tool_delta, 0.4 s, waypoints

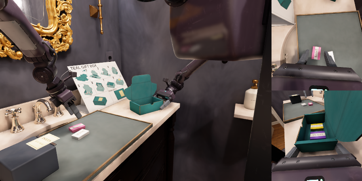R 113 329 939, -74 49 -46, -53 0 85, 106. L -268 257 647, 29 90 31, 73 0 -68, 52. Base. Camera 344, -1 24 97, 100 3 0

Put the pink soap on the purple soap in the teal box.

R500500500500500500497 L493499498498499505500 B500500500
